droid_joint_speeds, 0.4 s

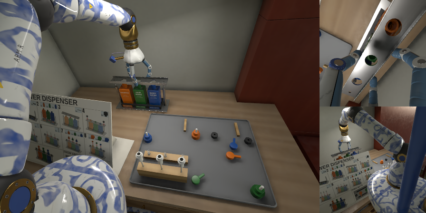R joints -21 56 -38 67 33 70 -16, 636 16 170, -4 0 -100, 100 -1 -4, 72, tips 0 -34 153, 42 26 146, -41 26 146. Torso joints 573. Base. Camera 65 -242 538, 71 21 -68, 20 -98 -9

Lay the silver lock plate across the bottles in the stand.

[0.01, 0.01, 0.01, -0.01, 0.01, 0.00, -0.01, 0.60, 0.000, 0.000, 0.000, 0.000, 0.000, 0.000, 0.000, 0.000, 0.000, 0.000, 0.000, 0.000, 0.000]
